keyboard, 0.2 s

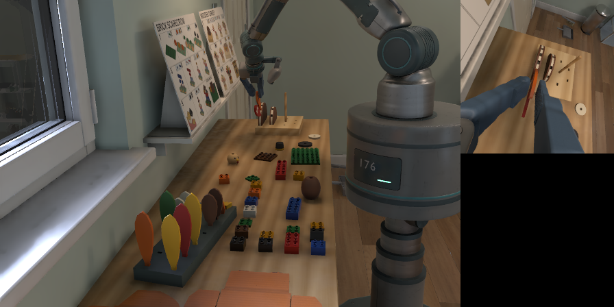R 96 394 1932, 12 82 56, 98 0 -21, 15. Base. Camera 569, -1 31 95, 100 4 0

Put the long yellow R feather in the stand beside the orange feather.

> a3 r15 s11
